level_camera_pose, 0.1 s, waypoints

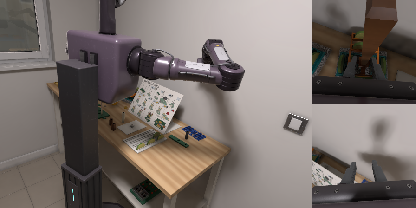R 337 274 1206, 19 62 76, 97 0 -25, 37. L -137 612 1642, 31 79 54, 87 0 -49, 32. Base. Camera 721, 4 40 92, 99 -10 0
R584569552519562576597500475037 L466653660531579554587500451032 B500500500

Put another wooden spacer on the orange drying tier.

R584569552518563576597500476037 L465651659531579553586500449033
